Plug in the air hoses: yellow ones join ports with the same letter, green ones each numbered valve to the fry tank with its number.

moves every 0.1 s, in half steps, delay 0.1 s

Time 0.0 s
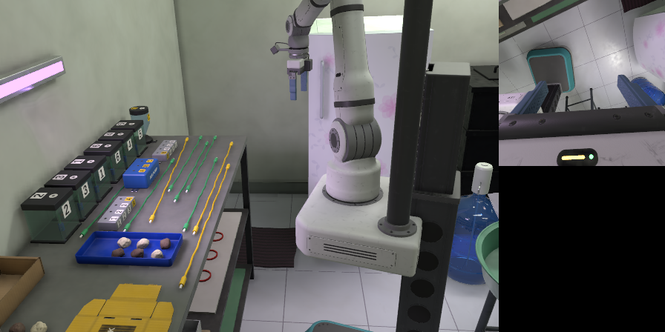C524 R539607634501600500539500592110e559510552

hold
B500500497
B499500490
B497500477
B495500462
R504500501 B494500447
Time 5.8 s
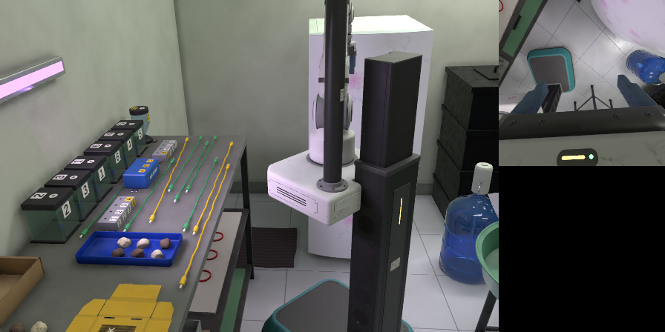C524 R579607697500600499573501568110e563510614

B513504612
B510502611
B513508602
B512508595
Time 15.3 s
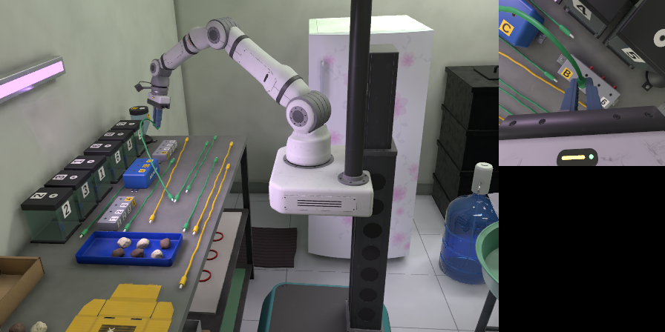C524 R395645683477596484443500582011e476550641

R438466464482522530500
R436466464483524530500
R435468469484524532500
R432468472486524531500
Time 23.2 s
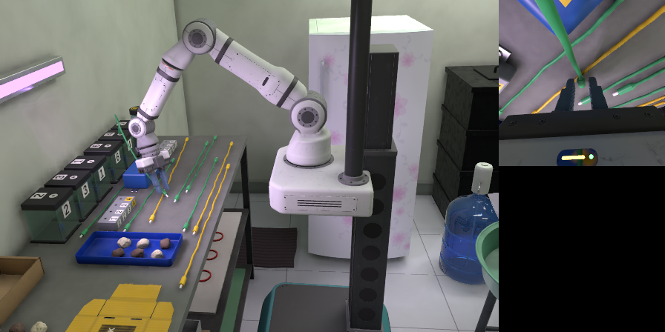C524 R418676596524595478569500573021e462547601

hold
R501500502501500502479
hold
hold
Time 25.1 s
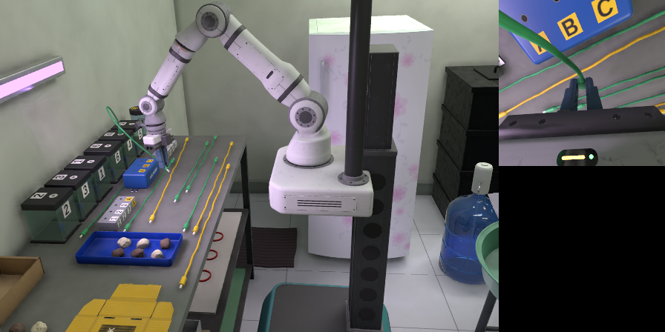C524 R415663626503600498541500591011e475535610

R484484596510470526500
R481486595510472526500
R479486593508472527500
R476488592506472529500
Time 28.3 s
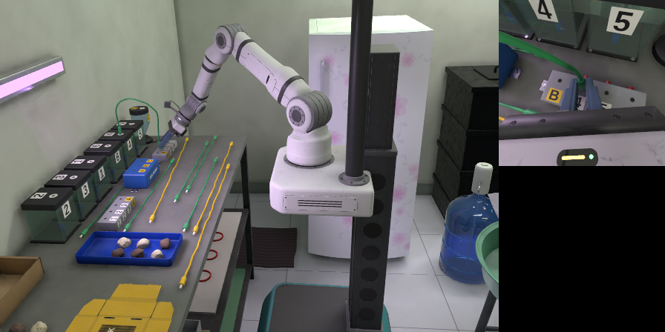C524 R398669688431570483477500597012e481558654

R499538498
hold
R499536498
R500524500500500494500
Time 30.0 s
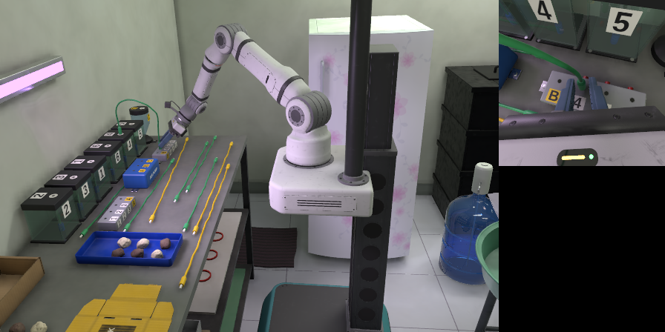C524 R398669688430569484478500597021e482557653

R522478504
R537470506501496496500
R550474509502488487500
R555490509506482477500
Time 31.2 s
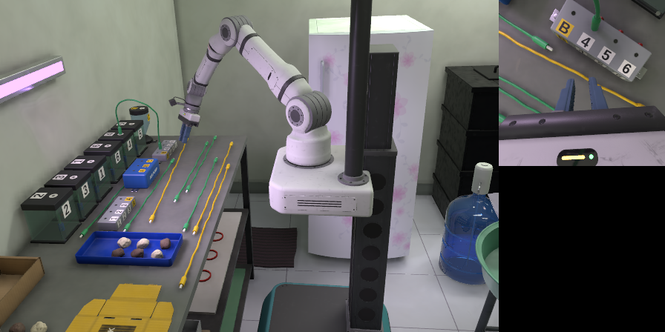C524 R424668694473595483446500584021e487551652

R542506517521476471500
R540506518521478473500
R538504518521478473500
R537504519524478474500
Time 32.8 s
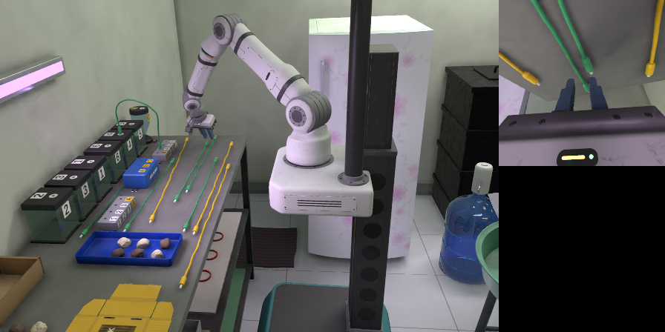C524 R449670714518583553405500532021e481548644

R518488534529470492500
R514498535526474495500
R510514535518482497500
R505520526510490499500
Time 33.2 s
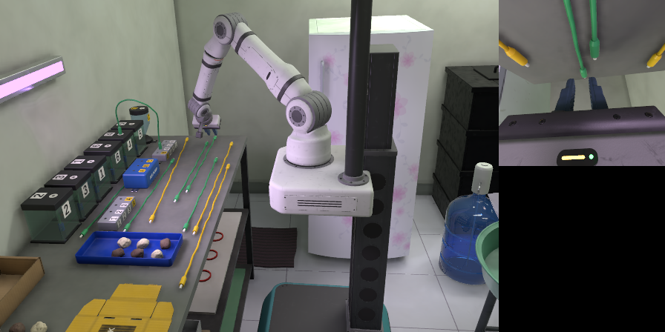C524 R451669720511573568401500516021e482548645

R502512514
hold
hold
hold
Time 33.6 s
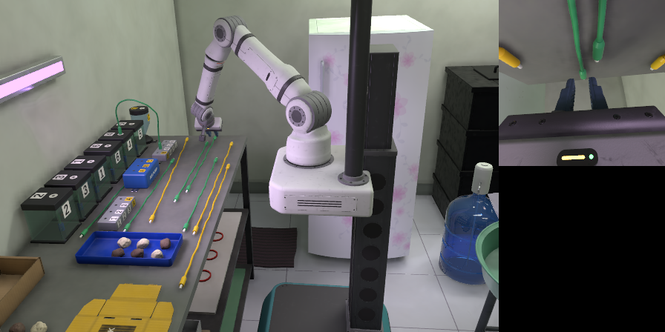C524 R452672722509571570401500513021e482551647

R499510513499498498500
R501522525499496498500
R502528529
R503524524
R501516518
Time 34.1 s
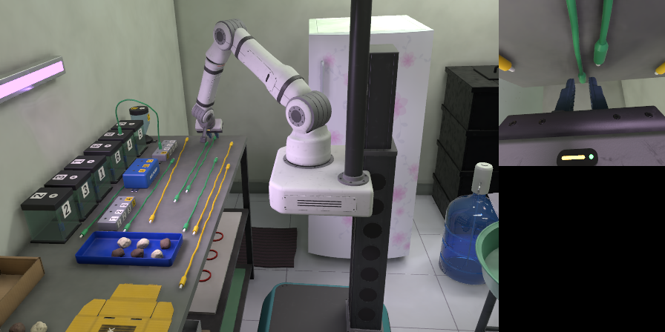C524 R452676727508571570401500511021e482555651

R502514514
hold
R501502502
hold
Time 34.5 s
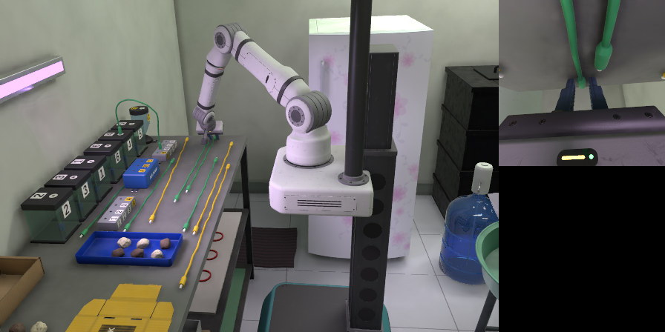C524 R452678729508571570401500511021e481557653

R501502502500500500479
hold
hold
hold
hold
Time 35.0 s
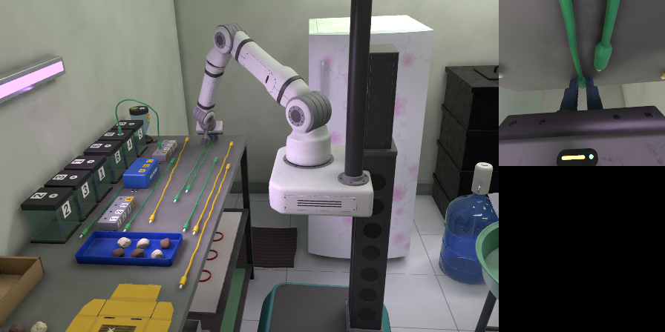C524 R452678729508571570401500511011e481557653

hold
R501480504498506501500
R500462506494514502500
R495460512487522504500
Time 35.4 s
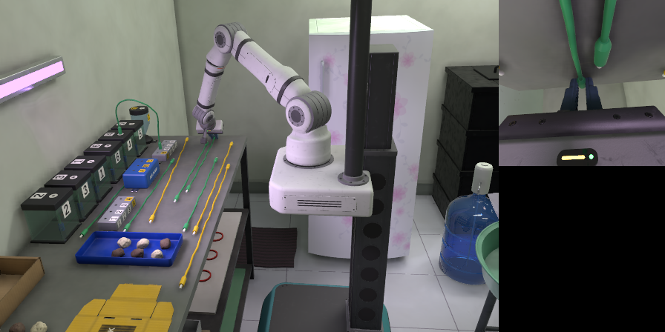C524 R452675730511572569401500515011e482555652

R493476512481528505500
R490490517479532506500
R486492516477532507500
R482488516476532509500
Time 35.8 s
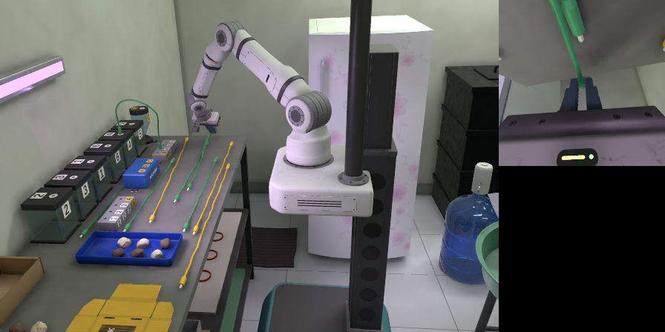C524 R450671733521581555407500536011e483557653

R477484515476530511500
R475482513475528515500
R470478511476526517500
R466474505474526518500
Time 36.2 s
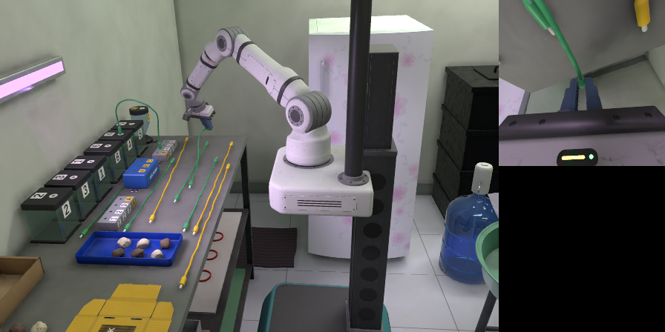C524 R445667736522591536416500554011e483561657

R458472499474524518500
R454474492474524520500
R451474487475524522500
R447472482477524523500
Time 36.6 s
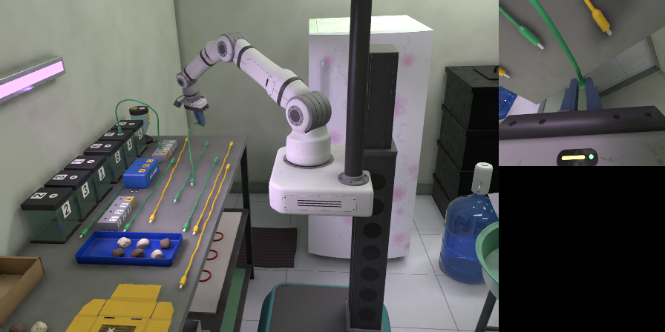C524 R436662735515598516426500567011e483567660

R442472477478522525500
R438472472478522525500
R437470470479522527500
R434468467479520527500
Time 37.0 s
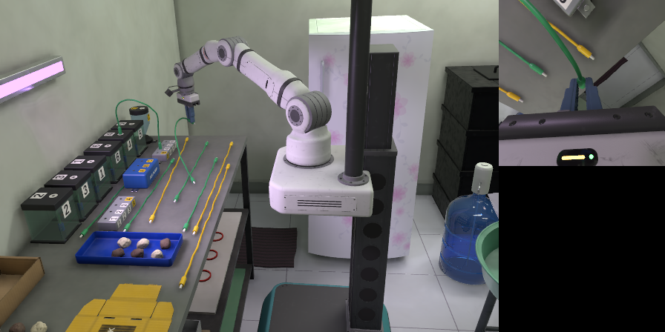C524 R424657729499600500438500578011e482570662

R431464463479520529500
R428462460481520528500
R426460459482520530500
R423458455484520532500
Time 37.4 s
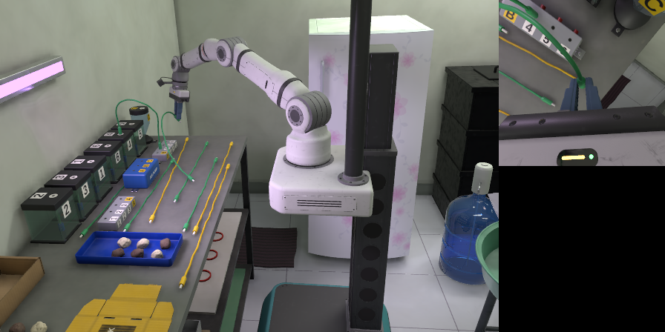C524 R410649721479597488449500586011e481569660

R422456453484520532500
R418456453484518532500
R414456454485518533500
R410460455487518533500
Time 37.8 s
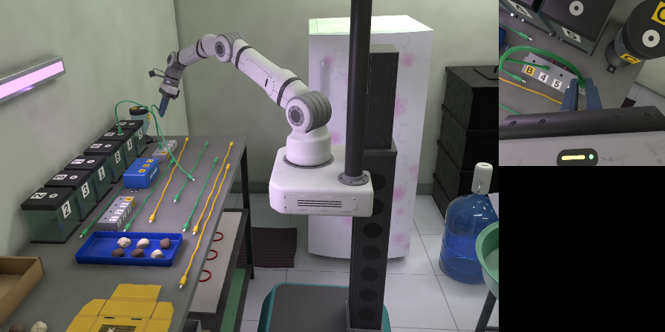C524 R393641712457588482461500592011e480565657

R408462455488518532500
R413470458490518532500
R424482466491516527500
R439496476494512523500
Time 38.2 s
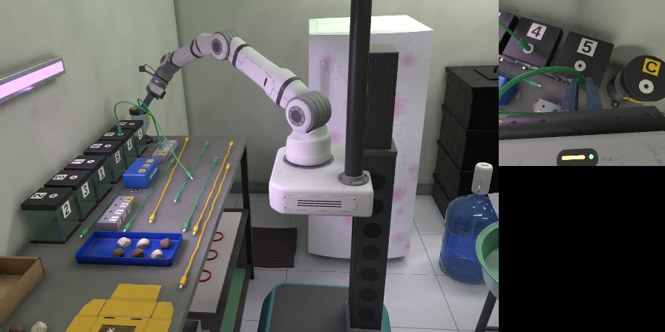C524 R376635703437576482473500596011e477562652

R454508484496508516500
R473518491498506509500
R486518494
R497512497501500502500
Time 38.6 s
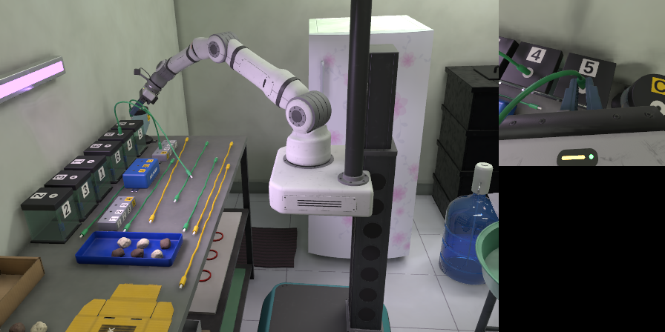C524 R369638701431571484477500597011e475564651

hold
hold
hold
hold
R498504501498500501500
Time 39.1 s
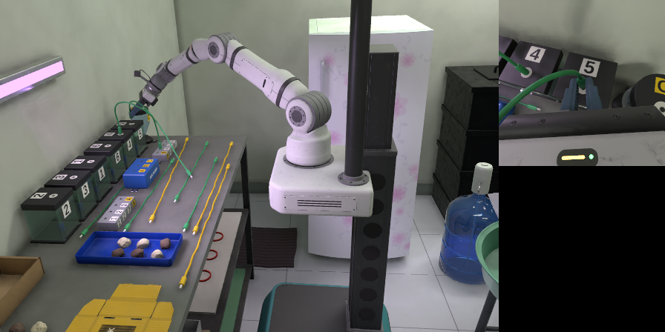C524 R369638701431570484477500597011e475565651

R498510501496500501500
R498514501
R499514502498500501500
R500512500
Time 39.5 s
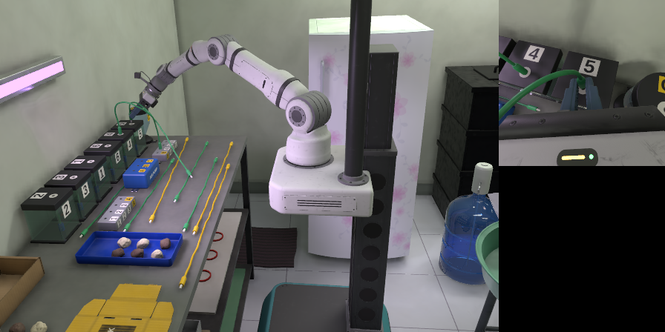C524 R369641701430570482477501597011e474567652

R500514500
R500524500499502498500
R500534500501502496500
R498546501500500494500
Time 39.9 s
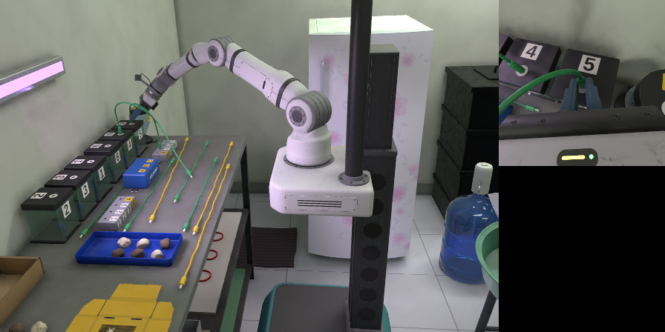C524 R369643701430570483477502597011e474568653

R498548501502500493500
R498552501500500492500
R500550500
hold
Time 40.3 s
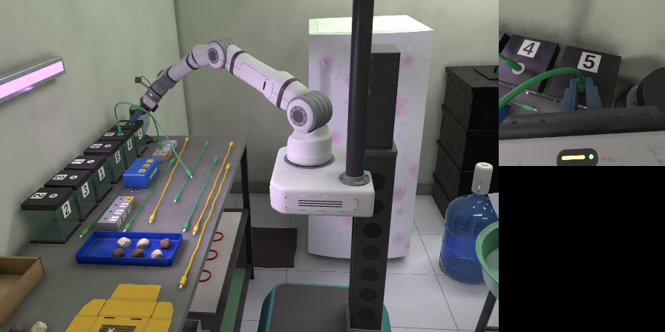C524 R369645701430570483477501597011e473570653

R500548500
R500532500500500494500
R500516500499500496500
R500504500499500498500
R500496500500500500500
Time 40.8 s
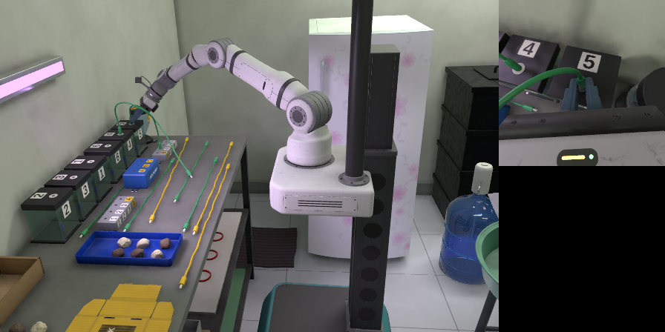C524 R369645701430570483477501597011e474569653

R500494500
hold
hold
R500494500499500502510
hold
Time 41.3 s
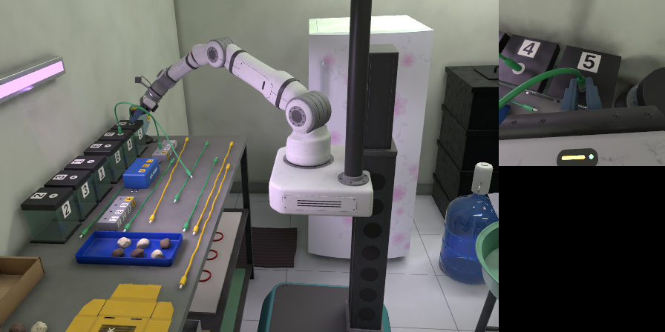C524 R369645701431570483477502597011e474569653

hold
R502498499500500500500
hold
hold
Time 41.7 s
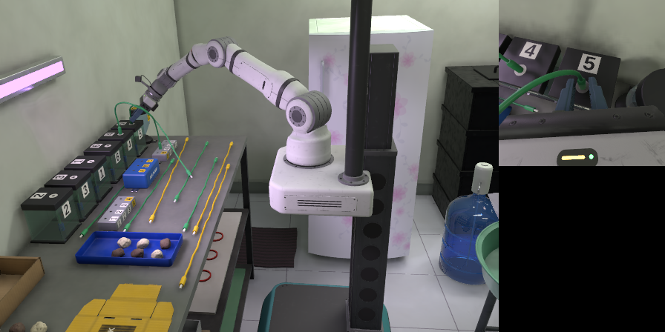C524 R369644701430569482477502597021e474568653

R509492502
R520478505502500501500
R537468504505504496500
R554472499504510486500
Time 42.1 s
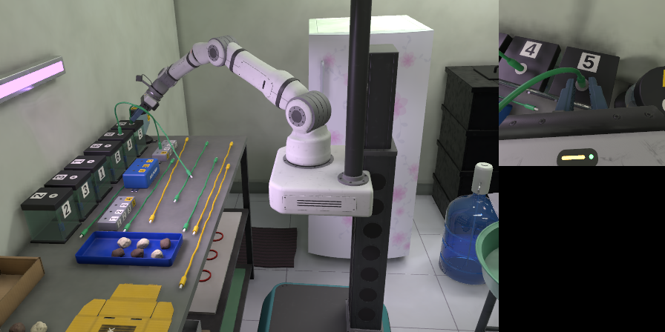C524 R371641702430569483477501597021e476563652

R560486491504518476500
R563504486504524470500
R563516480503526468500
R568522476501526468500
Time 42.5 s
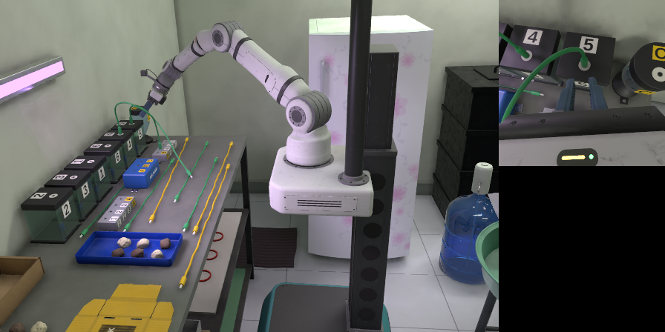C524 R383640700440580494490500600021e481550646

R574522475499528469500
R577520472499528469500
R578518467498528470500
R576518462495528468500
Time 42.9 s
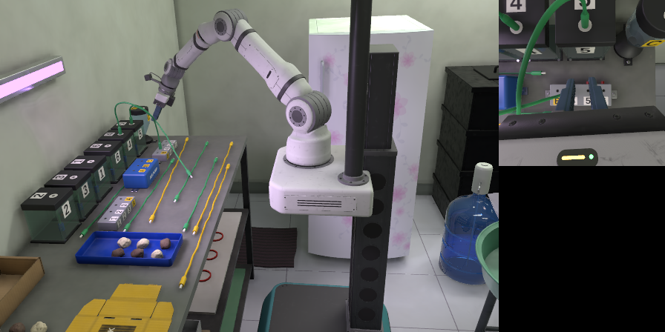C524 R398644695458591504509500600021e484541639

R573520456493530469500
R566520448492530471500
R560522441490530472500
R553520437490530472500
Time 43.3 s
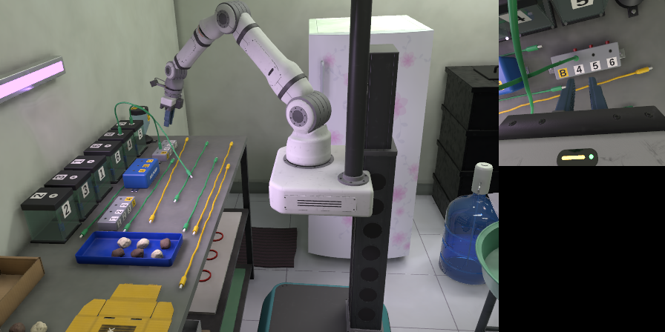C524 R412647686478597507529500596021e485536634

R547524432488530472500
R541524426487530475500
R538526423485530475500
R535528419485532475500
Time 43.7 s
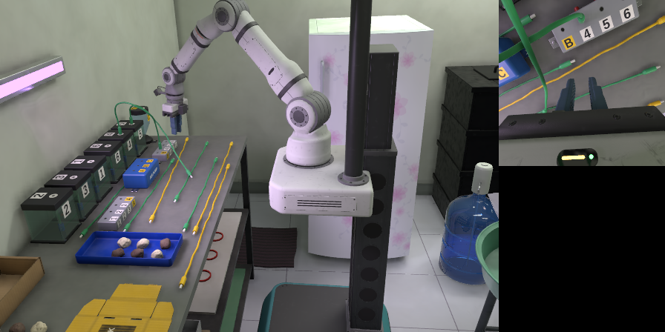C524 R422652672497600501549500587021e484535629

R532532416483532478500
R530532415481532478500
R526528416482530480500
R522524417480530481500
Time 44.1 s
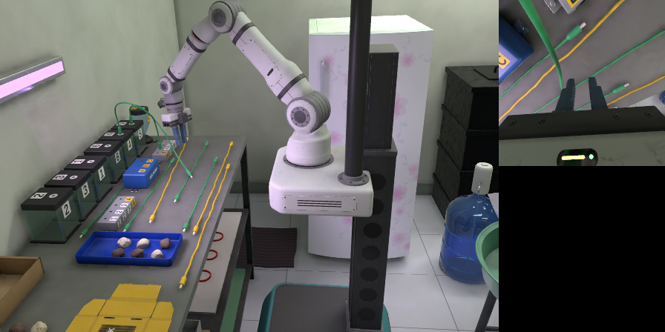C524 R429658655512599489567500574021e480537626

R518524418481530483500
R515528423479528485500
R512532438482522488500
R509536458490514493500
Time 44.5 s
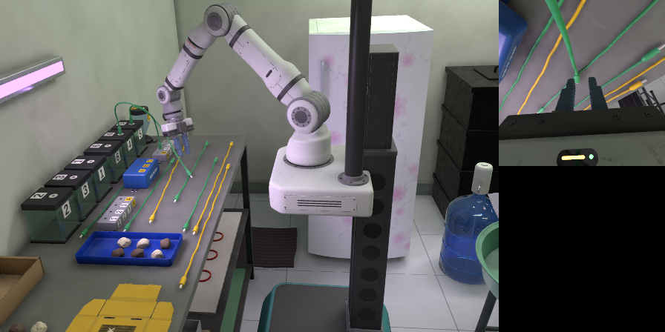C524 R432663639520594474580500559021e476540625

R506530477495508497500
R504516491
hold
hold
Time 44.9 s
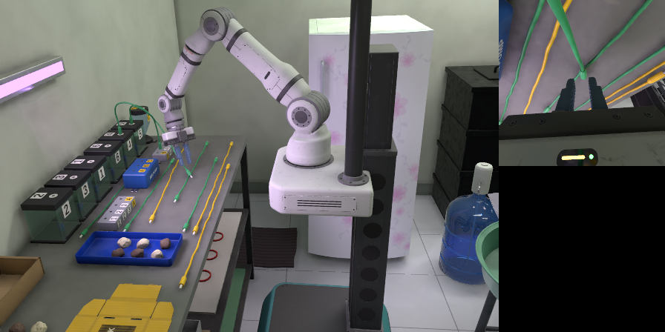C524 R434668635520593470583500555021e474542626

hold
R505514496500498500500
R509528493
R510534491
R508528491500498500500
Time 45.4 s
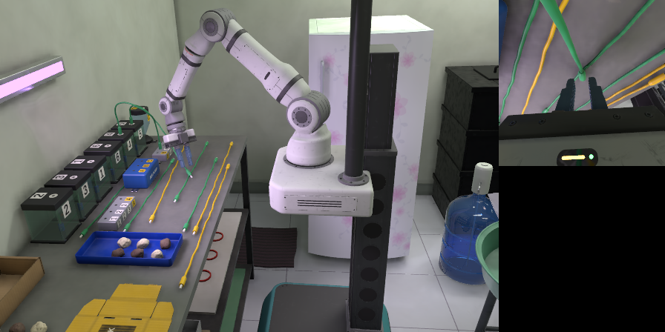C524 R435672634520593470583500556021e473544626

R506522492
R505518495
R501510498
hold
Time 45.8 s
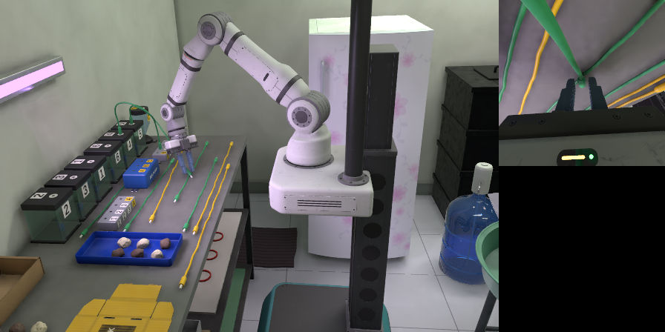C524 R436676633521593470582500557021e471545626

hold
R500500500500500500479
hold
hold
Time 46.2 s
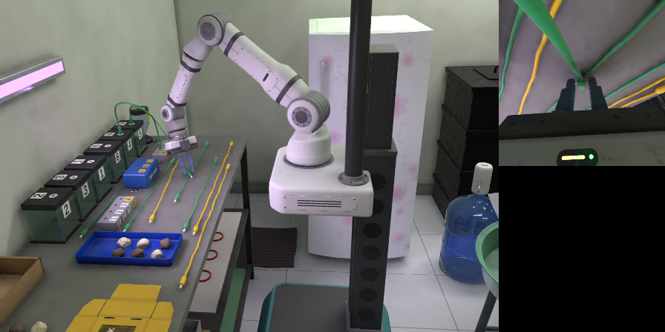C524 R436676633521593470582500557016e471545626

hold
hold
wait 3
R498474509502496501500
R497452520507492504500
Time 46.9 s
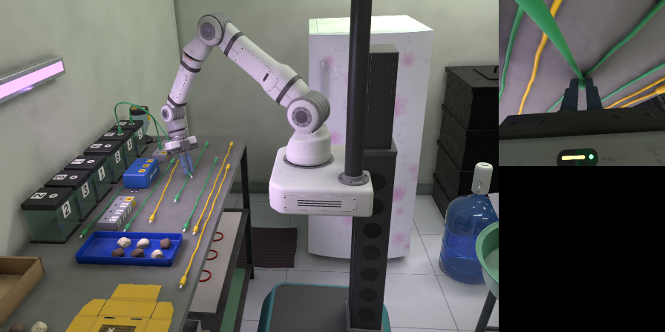C524 R436676633521593470582500557011e472545626

R494446543513484511500
R490458561519476515500
R484472575522472519500
R483478578523470521500
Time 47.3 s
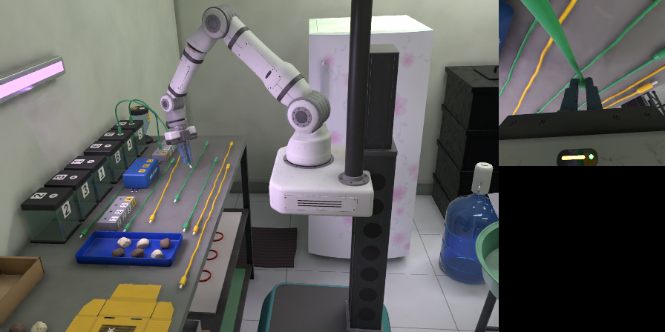C524 R434667642516597482574500567011e478538625

R481484580521470521500
R480486583521470521500
R478490583519472524500
R475490580520472526500
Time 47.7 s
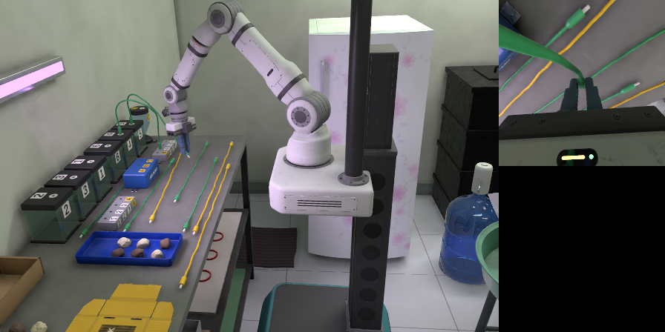C524 R430664658503600497559500581011e482536628

R472490579518472526500
R471490575516472527500
R467492574515474529500
R464492572513474530500
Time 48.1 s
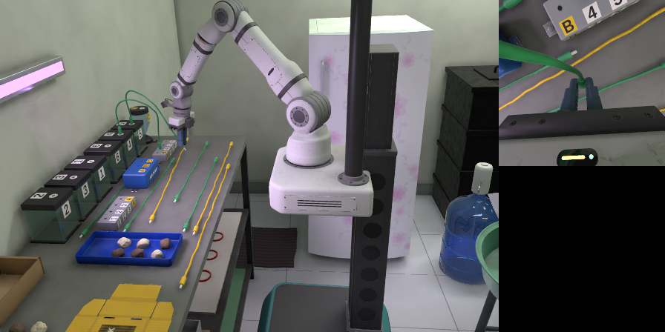C524 R424662674485599507542500591011e485536633

R458490570513474532500
R454490565511476532500
R449490562510478535500
R446490557510480537500
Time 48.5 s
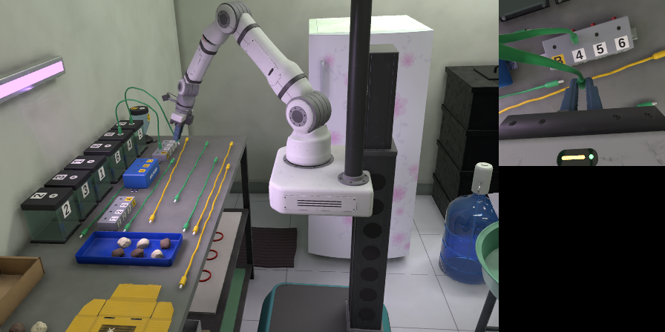C524 R416661686465593510528500596011e486539638

R443488549509482539500
R445488541509486539500
R452498530508488537500
R462510519507492531500
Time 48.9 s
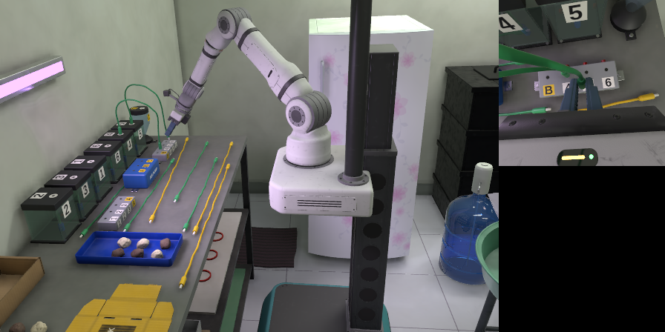C524 R404659697439579509515500599011e486546647

R476518511504496520500
R489520505501498510500
R498516501501500504500
hold
